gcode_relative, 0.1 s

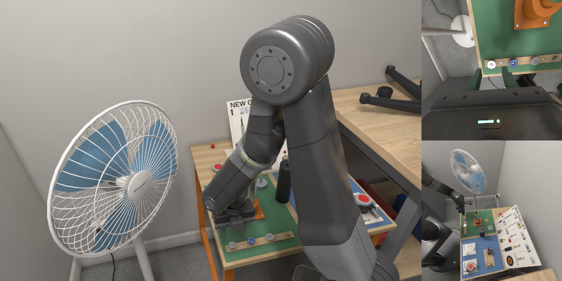R 357 -124 64, 0 0 -100, -77 -63 0, 46. Base. Camera 167 347 765, 38 -72 -58, -89 -45 -3

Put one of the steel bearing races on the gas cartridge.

G91 G1 X-0.1 Y-0.1 Z-9.7
